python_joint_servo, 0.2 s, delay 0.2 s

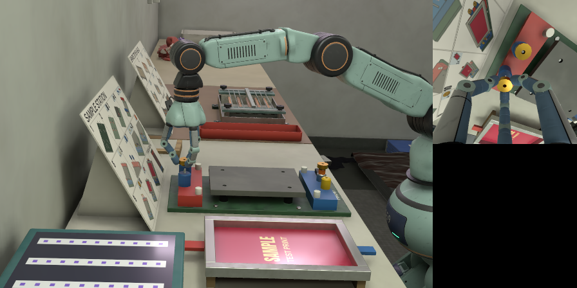R joints -12 48 39 -2 83 -166, 633 137 107, -1 0 -100, -100 4 1, 22, tips 0 -19 147, 17 9 146, -16 9 146. Torso joints 208. Base. Camera 628 1444 561, -5 -95 -30, -100 4 5
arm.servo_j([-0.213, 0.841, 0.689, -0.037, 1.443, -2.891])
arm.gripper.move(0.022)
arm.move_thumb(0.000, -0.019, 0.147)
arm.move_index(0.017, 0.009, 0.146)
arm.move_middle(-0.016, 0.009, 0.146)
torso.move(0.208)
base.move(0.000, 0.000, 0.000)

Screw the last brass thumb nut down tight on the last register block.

arm.servo_j([-0.215, 0.841, 0.701, -0.037, 1.431, -2.888])
arm.gripper.move(0.006)
arm.move_thumb(0.000, -0.009, 0.142)
arm.move_index(0.006, 0.001, 0.141)
arm.move_middle(-0.007, 0.003, 0.141)
